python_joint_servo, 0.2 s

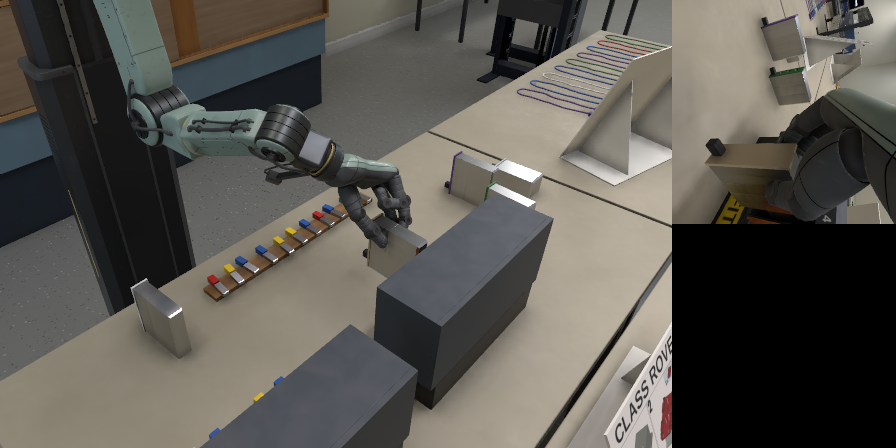R joints -7 6 103 37 -75 -98, 601 182 159, 59 4 -81, -7 100 0, 21, tips 19 36 148, 30 76 150, 8 77 149, -14 51 68. Torso joints 767. Base. Camera 1099 -402 754, -59 54 -60, 68 73 0
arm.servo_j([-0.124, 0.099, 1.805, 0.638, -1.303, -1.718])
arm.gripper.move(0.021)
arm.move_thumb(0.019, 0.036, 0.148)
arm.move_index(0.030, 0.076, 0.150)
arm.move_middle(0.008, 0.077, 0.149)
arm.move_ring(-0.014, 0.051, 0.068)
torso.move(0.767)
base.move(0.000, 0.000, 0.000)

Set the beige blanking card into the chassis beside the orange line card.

arm.servo_j([-0.128, 0.098, 1.810, 0.632, -1.302, -1.713])
arm.gripper.move(0.007)
arm.move_thumb(0.021, 0.064, 0.138)
arm.move_index(0.029, 0.061, 0.145)
arm.move_middle(0.007, 0.064, 0.144)
arm.move_ring(-0.014, 0.050, 0.068)
